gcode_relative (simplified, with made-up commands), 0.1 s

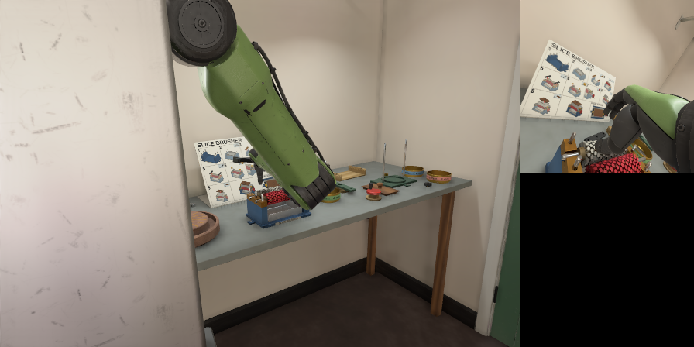R 595 -441 170, 50 -12 -86, 76 -42 50, 50, tips 15 14 124, 23 79 125, 7 79 125, -10 40 66. Base. Camera -381 -97 438, 92 -32 -25, -34 -94 -5

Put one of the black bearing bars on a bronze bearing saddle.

G91 G1 X0.1 Y26.3 Z-6.7 A2.5 B3.1 C-0.6 S49.8
